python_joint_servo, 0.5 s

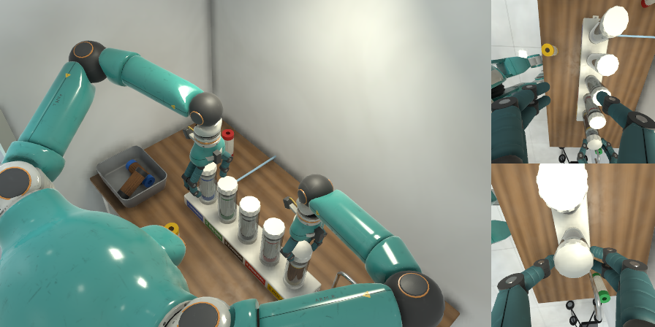R joints 95 72 -86 117 -84 76 -99, 408 -216 209, 0 0 -100, 96 -28 0, 47, tips 0 -32 145, 12 32 146, -12 32 146. L joints 112 49 -80 111 -72 85 73, 374 48 312, 1 0 -100, 98 -22 1, 70, tips 0 44 145, 12 -43 147, -12 -43 147. Torso joints 479. Base. Camera -143 -412 1128, 56 38 -73, 60 -80 4
right.servo_j([1.662, 1.252, -1.509, 2.040, -1.473, 1.327, -1.733])
right.gripper.move(0.047)
right.move_thumb(0.000, -0.032, 0.145)
right.move_index(0.012, 0.032, 0.146)
right.move_middle(-0.012, 0.032, 0.146)
left.servo_j([1.950, 0.856, -1.388, 1.945, -1.259, 1.484, 1.266])
left.gripper.move(0.070)
left.move_thumb(0.000, 0.044, 0.145)
left.move_index(0.012, -0.043, 0.147)
left.move_middle(-0.012, -0.043, 0.147)
torso.move(0.479)
base.move(0.000, 0.000, 0.000)

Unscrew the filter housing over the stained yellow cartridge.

right.servo_j([1.641, 1.259, -1.470, 2.035, -1.467, 1.349, -2.812])
right.gripper.move(0.032)
right.move_thumb(0.000, 0.007, 0.128)
right.move_index(0.012, 0.001, 0.136)
right.move_middle(-0.012, -0.001, 0.135)
left.servo_j([1.950, 0.856, -1.388, 1.946, -1.259, 1.484, 1.267])
left.move_thumb(0.000, 0.044, 0.146)
